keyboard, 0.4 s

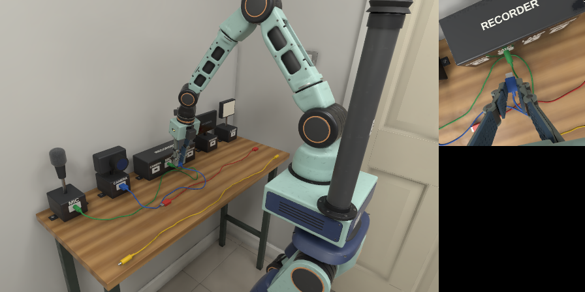R -133 525 1004, -16 97 18, 72 -1 69, 20. Base. Camera 622, 2 42 91, 100 -4 0

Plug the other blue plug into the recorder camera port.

> a56 f28 s12 q6 x20
